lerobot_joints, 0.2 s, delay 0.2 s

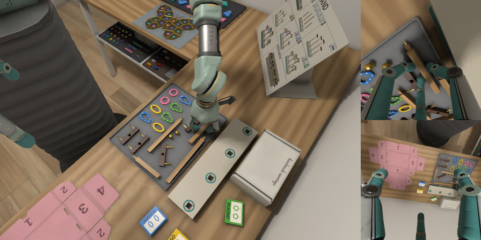R joints 106 10 -84 92 -116 122 132, 452 23 436, 0 0 -100, 0 100 0, 142, tips 0 -82 147, 71 41 147, -71 41 147. L joints 62 59 -99 84 95 -66 -115, 445 430 20, 0 0 -100, 95 31 0, 26, tips 0 21 147, 18 -11 147, -18 -11 147. Torso joints 495. Base. Camera 742 191 690, -46 23 -86, 50 87 -3
{"right_j1.pos": 106.2, "right_j2.pos": 9.7, "right_j3.pos": -83.6, "right_j4.pos": 91.7, "right_j5.pos": -115.7, "right_j6.pos": 121.9, "right_j7.pos": 132.1, "right_grip.pos": 100, "right_thumb_x.pos": 0.0, "right_thumb_y.pos": -81.8, "right_thumb_z.pos": 146.7, "right_index_x.pos": 70.7, "right_index_y.pos": 40.8, "right_index_z.pos": 146.7, "right_middle_x.pos": -70.7, "right_middle_y.pos": 40.8, "right_middle_z.pos": 146.7, "left_j1.pos": 62.4, "left_j2.pos": 59.2, "left_j3.pos": -98.7, "left_j4.pos": 83.8, "left_j5.pos": 95.3, "left_j6.pos": -66.0, "left_j7.pos": -114.6, "left_grip.pos": 19, "left_thumb_x.pos": 0.0, "left_thumb_y.pos": 21.1, "left_thumb_z.pos": 146.5, "left_index_x.pos": 18.3, "left_index_y.pos": -10.9, "left_index_z.pos": 146.7, "left_middle_x.pos": -18.2, "left_middle_y.pos": -10.9, "left_middle_z.pos": 146.6, "t1.pos": 495.1, "forward.pos": 0.0, "left.pos": 0.0, "turn_left.pos": 0.0}

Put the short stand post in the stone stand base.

{"right_j1.pos": 106.2, "right_j2.pos": 9.7, "right_j3.pos": -83.6, "right_j4.pos": 91.7, "right_j5.pos": -115.7, "right_j6.pos": 121.9, "right_j7.pos": 132.1, "right_grip.pos": 100, "right_thumb_x.pos": 0.0, "right_thumb_y.pos": -81.8, "right_thumb_z.pos": 146.7, "right_index_x.pos": 70.7, "right_index_y.pos": 40.8, "right_index_z.pos": 146.8, "right_middle_x.pos": -70.7, "right_middle_y.pos": 40.8, "right_middle_z.pos": 146.8, "left_j1.pos": 62.4, "left_j2.pos": 59.2, "left_j3.pos": -98.7, "left_j4.pos": 83.8, "left_j5.pos": 95.3, "left_j6.pos": -66.1, "left_j7.pos": -114.6, "left_grip.pos": 3, "left_thumb_x.pos": 0.0, "left_thumb_y.pos": 13.2, "left_thumb_z.pos": 145.2, "left_index_x.pos": 11.4, "left_index_y.pos": -6.3, "left_index_z.pos": 145.2, "left_middle_x.pos": -12.6, "left_middle_y.pos": -5.7, "left_middle_z.pos": 145.9, "t1.pos": 495.1, "forward.pos": 0.1, "left.pos": -0.1, "turn_left.pos": 0.0}
